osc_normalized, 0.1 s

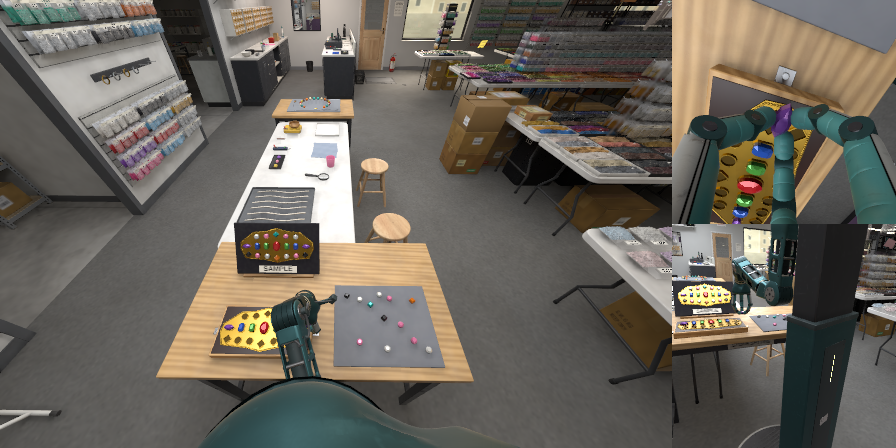R 407 -34 82, 0 -1 -100, -85 52 0, 15, tips 0 -17 153, 14 8 151, -13 7 152. Base. Head -19 45. Camera 107 -27 833, 67 -24 -71, -33 -94 0

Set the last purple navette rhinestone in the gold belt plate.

[0.020, 0.045, -0.030, 0.005, 0.000, 0.076, 1.00, 0.000, 0.000, 0.000, 0.000, 0.000, 0.000, -0.005, -0.007, -0.001, 0.000, 0.000, 0.000, 0.000, 0.000]
